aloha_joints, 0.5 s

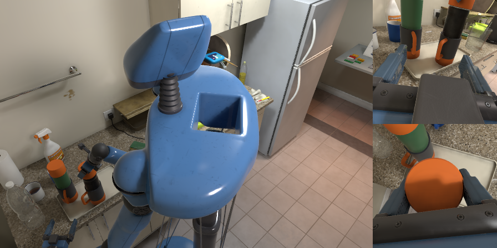R joints -21 3 126 -19 -98 -155, 508 -128 1119, 56 -13 -82, -22 -98 0, 81. L joints 16 17 55 88 -96 -108, 533 113 1022, 17 -99 0, -99 -17 0, 94. Torso joints 827. Base. Camera -125 657 2167, 12 -75 -65, -99 -15 0
[0.275, 0.300, 0.954, 1.538, -1.670, -1.891, 1.00, -0.362, 0.050, 2.198, -0.325, -1.711, -2.697, 0.86, 0.827, 0.000, 0.000, 0.000]

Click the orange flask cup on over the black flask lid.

[0.272, 0.309, 0.940, 1.537, -1.667, -1.893, 1.00, -0.352, 0.042, 2.159, -0.308, -1.679, -2.689, 0.76, 0.826, 0.000, 0.000, 0.000]
